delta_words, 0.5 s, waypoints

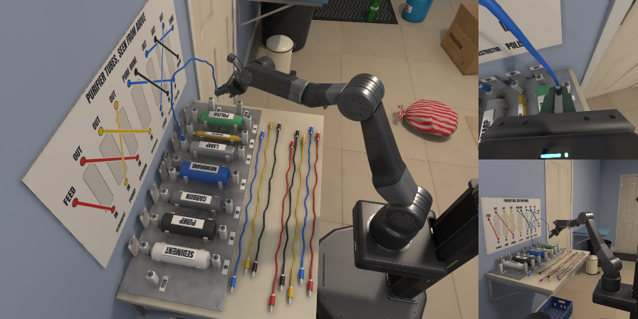R -81 859 996, -70 67 26, 36 2 93, 13. Base. Camera 999, 0 79 61, 100 0 0

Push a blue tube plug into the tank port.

R left 27 down 21 away 35 tipaway 2 ccw 1 tipleft 3 close 13 B500500500
